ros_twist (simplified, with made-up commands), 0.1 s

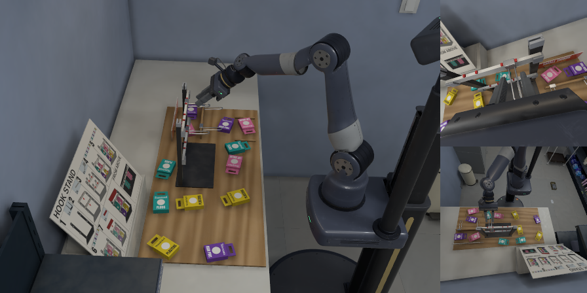R 578 -274 288, 73 -1 -69, -1 -100 0, 30. Base. Camera 498 1147 1277, 0 -76 -65, -100 -2 3

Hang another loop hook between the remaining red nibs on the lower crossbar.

twist: {linear: {x: -0.113, y: -0.211, z: -0.018}, angular: {x: -0.03, y: -0.10, z: 0.00}}
gripper: {position: 0.033}
cmd_vel: {linear: {x: 0.000, y: 0.000}, angular: {z: 0.00}}
